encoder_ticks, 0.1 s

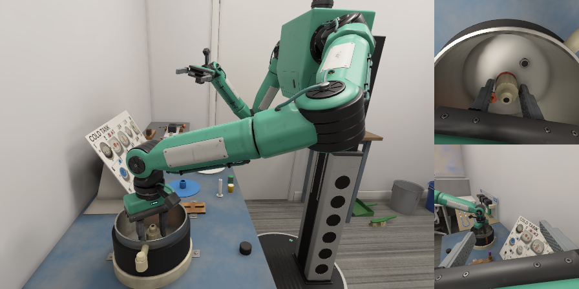R joints 17 15 -10 126 -110 62 -40, 535 -55 432, 44 89 -8, 88 -42 21, 110. L joints 49 55 -70 77 -109 71 144, 593 464 64, 0 0 -100, 84 55 0, 43. Torso joints 815. Base. Camera 466 941 471, -5 -95 -32, -100 4 4
2236,2215,1930,3486,792,2754,1592,110,2606,2679,1252,2925,808,2852,3686,43,815,0,0,2048

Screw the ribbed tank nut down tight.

2236,2215,1930,3486,791,2754,1592,110,2606,2680,1252,2924,810,2852,3680,33,815,0,0,2048
